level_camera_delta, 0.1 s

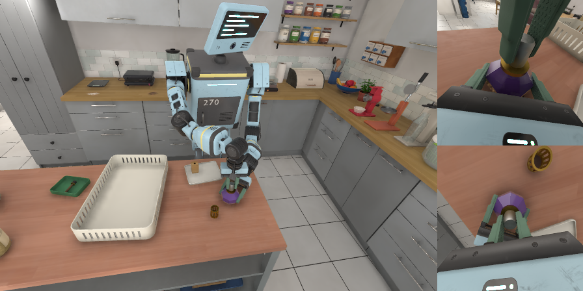R 97 654 636, 0 100 0, -100 0 -8, 25. L 94 718 632, -49 37 -79, -85 0 53, 80. Base. Camera 744, 3 57 82, 100 -6 0

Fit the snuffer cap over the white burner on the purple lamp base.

R500501500500555500475 L501500500500500500490 B500500500
